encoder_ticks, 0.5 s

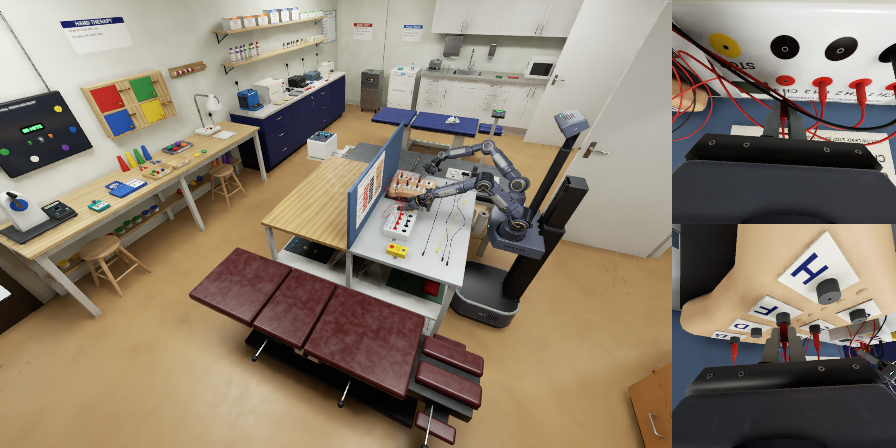R joints 20 53 19 60 5 41 -67, 716 -222 115, 48 50 -72, -71 70 0, 11. L joints -5 50 -12 73 -15 13 1, 736 225 113, 69 -5 -72, 8 100 0, 10. Torso joints 522. Base. Camera 474 1802 1270, 34 -69 -64, -90 -43 -2
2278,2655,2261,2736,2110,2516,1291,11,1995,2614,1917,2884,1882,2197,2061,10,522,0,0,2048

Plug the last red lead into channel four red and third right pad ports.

2278,2654,2261,2738,2109,2514,1291,0,1994,2615,1911,2903,1881,2177,2064,0,522,0,0,2048
